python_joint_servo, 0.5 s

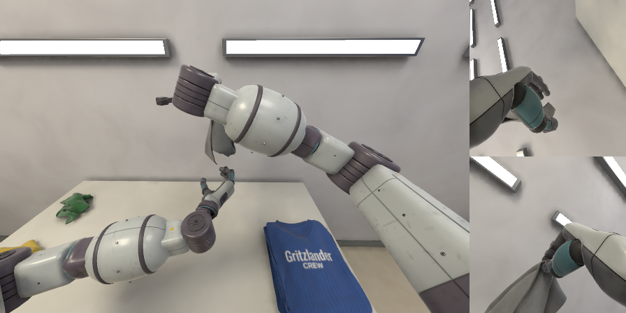R joints 99 17 -64 109 5 -102 67, 769 72 1401, 70 -10 -71, 70 -10 70, 0, tips 21 46 154, 29 64 155, 3 60 154. L joints 67 45 -76 129 -33 -68 4, 689 86 1129, 90 44 -2, -43 89 -15, 62, tips 21 -17 153, 30 -99 154, 6 -99 154. Torso joints 525. Base. Head 0 30. Camera 172 0 1524, 87 0 -50, 0 -100 0
right.servo_j([1.734, 0.293, -1.125, 1.910, 0.091, -1.777, 1.164])
right.gripper.move(0.000)
right.move_thumb(0.021, 0.046, 0.154)
right.move_index(0.029, 0.064, 0.155)
right.move_middle(0.003, 0.060, 0.154)
left.servo_j([1.174, 0.781, -1.326, 2.252, -0.572, -1.192, 0.065])
left.gripper.move(0.062)
left.move_thumb(0.021, -0.017, 0.153)
left.move_index(0.030, -0.099, 0.154)
left.move_middle(0.006, -0.099, 0.154)
torso.move(0.525)
base.move(0.000, 0.000, 0.000)
head.move(0.000, 0.522)

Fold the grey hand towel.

right.servo_j([1.744, 0.239, -1.140, 1.839, 0.059, -1.801, 1.174])
right.move_thumb(0.026, 0.084, 0.136)
right.move_index(0.029, 0.039, 0.143)
right.move_middle(0.007, 0.048, 0.148)
left.servo_j([1.185, 0.726, -1.404, 2.174, -0.774, -1.206, -0.096])
